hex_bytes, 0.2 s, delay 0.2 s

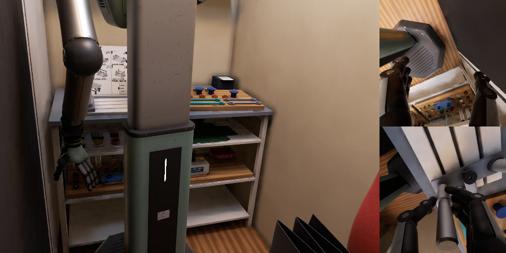R -193 376 1510, 0 100 2, 1 -2 100, 26, tips 0 -20 144, 23 13 145, 0 23 148, -23 13 145. L -391 630 1028, -2 100 -1, -98 -1 22, 126, tips 0 76 145, 23 -74 147, 0 -74 147, -23 -74 147. Base. Camera 1301, 2 35 94, 100 -6 0

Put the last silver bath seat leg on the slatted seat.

8057FB808800800800EA1800800800800800800800800800800800800800800800800800800000800800800800800800800800800800800800800800800
